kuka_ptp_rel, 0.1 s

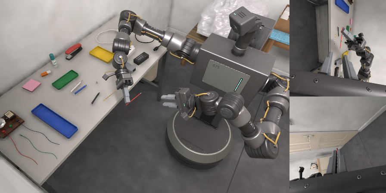R joints -31 104 36 118 -22 16 -9, 543 -341 164, 61 66 -43, -9 -49 -87, 1. L joints 87 3 -50 98 -69 -6 -8, 481 -173 222, 8 -87 -48, -20 -49 85, 26. Torso joints 502. Camera 1033 41 969, -54 -32 -78, -55 84 4

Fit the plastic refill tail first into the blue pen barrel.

R: PTP_REL {A1 -1.08, A2 0.11, A3 0.26, A4 2.17, A5 2.77, A6 -2.78, A7 2.50}
R: GRIP(0.0)
L: PTP_REL {A1 -0.14, A2 -1.76, A3 -0.79, A4 -2.43, A5 0.62, A6 -0.25, A7 0.24}
